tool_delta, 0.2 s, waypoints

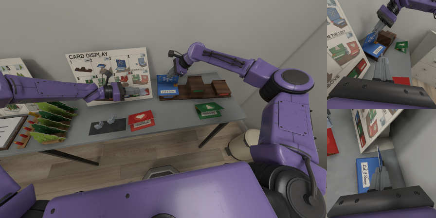R 36 438 544, -55 80 23, -6 -31 95, 4. L -142 428 407, 86 34 38, 43 -7 -90, 0. Base. Camera 576, 0 83 56, 100 0 0

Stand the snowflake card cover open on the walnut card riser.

R501521501520500513496 L484505524506498502501 B500500500
